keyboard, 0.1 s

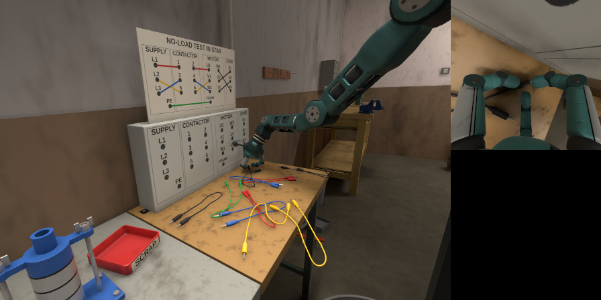R 100 362 997, -19 85 49, 65 -27 71, 24, tips 0 -21 137, 18 10 137, -18 10 137. Base. Camera 381, -1 27 96, 100 4 0

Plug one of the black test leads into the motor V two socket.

> f4 x1 thumb 0 2 0 index -2 -1 0 middle 2 -1 0
